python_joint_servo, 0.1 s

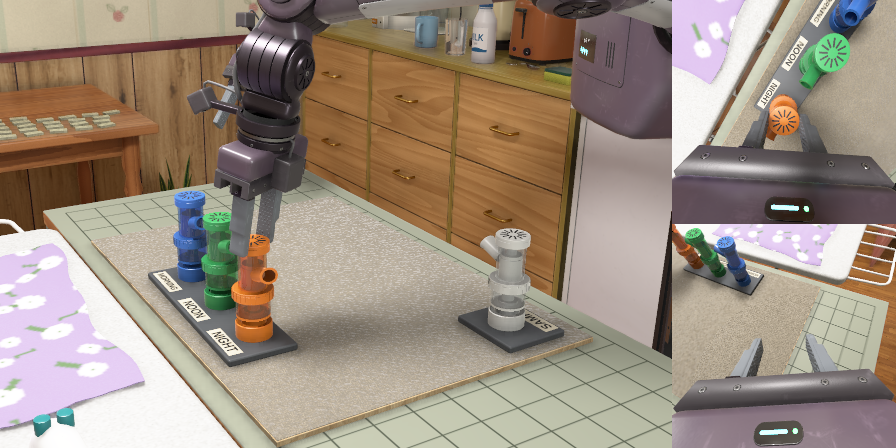R joints 96 59 -102 86 -40 19 -105, 648 -230 1025, 45 55 -71, 78 -63 0, 58. L joints 108 30 -118 63 -69 23 -94, 648 241 1003, 14 -11 -98, -63 -78 0, 40. Torso joints 747. Base. Camera 689 1191 1371, -14 -93 -35, -99 14 1
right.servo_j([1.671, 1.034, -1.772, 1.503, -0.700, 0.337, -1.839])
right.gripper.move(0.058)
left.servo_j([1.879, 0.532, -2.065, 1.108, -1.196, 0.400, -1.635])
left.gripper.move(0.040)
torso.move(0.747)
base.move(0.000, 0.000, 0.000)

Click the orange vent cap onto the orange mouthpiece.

right.servo_j([1.670, 1.032, -1.773, 1.501, -0.700, 0.337, -1.839])
left.servo_j([1.876, 0.531, -2.065, 1.106, -1.194, 0.399, -1.635])
left.gripper.move(0.030)
